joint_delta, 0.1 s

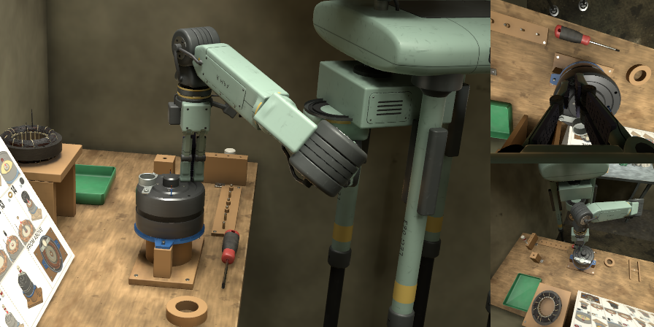R joints -66 107 55 130 54 104 115, 513 -25 180, 0 0 -100, 15 99 0, 8. Torso joints 598. Base. Camera 953 1373 768, -34 -87 -36, -94 34 6

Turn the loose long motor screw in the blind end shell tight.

R512489494502503511767498 B500500500
